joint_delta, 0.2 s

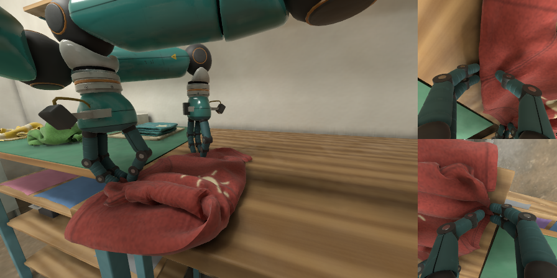R joints 123 -9 -75 59 87 -94 -12, 358 246 16, 3 -10 -99, -26 96 -11, 8, tips 0 -13 143, 12 12 145, -12 12 145. L joints 93 57 -56 96 -96 97 -78, 533 165 17, -3 -2 -100, -72 -70 4, 27, tips 0 23 146, 12 -21 146, -12 -21 146. Torso joints 373. Base. Head 18 14. Camera 182 28 146, 92 29 -24, 30 -95 0

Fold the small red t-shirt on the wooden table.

R498499498499499502500494t500507498i500496499m500496499 L497498498497498497498497t500497500i500502501m500502501 B500500500
